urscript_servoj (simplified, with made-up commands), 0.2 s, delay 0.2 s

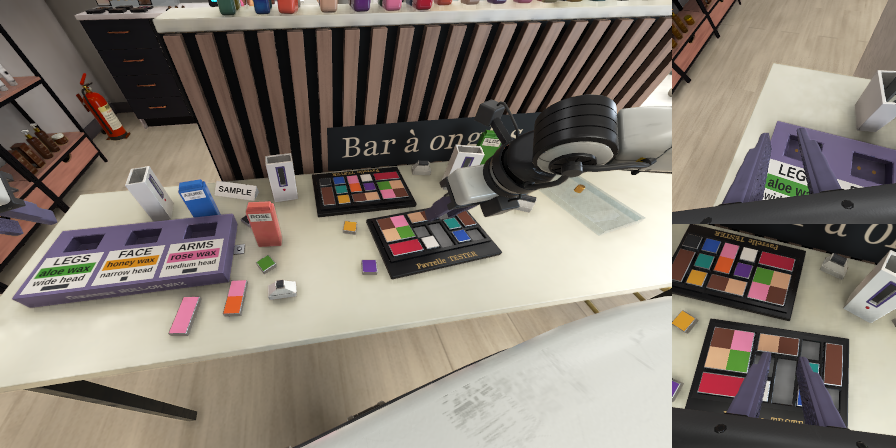R joints 1 100 -3 139 -109 66 62, 401 -352 68, 46 -5 -88, -12 -99 0, 35. L joints 102 64 -99 107 -117 69 60, 591 352 117, 60 12 -79, 20 -98 0, 35. Torso joints 262. Base. Camera 144 -28 430, 62 -24 -74, -35 -94 0
right: servoj([0.0212, 1.7477, -0.0505, 2.4278, -1.9052, 1.1596, 1.0838])
right: rq_move(185)
left: servoj([1.7808, 1.1110, -1.7217, 1.8662, -2.0349, 1.2126, 1.0482])
left: rq_move(185)
set_torso([0.262])
set_base([0.000, 0.000, 0.0000])

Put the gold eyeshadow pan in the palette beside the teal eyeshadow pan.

right: servoj([0.0399, 1.5414, 0.0364, 2.4260, -1.9362, 1.3698, 1.0015])
left: servoj([1.8047, 1.1092, -1.7374, 1.8643, -2.0219, 1.2139, 1.0456])
set_torso([0.258])
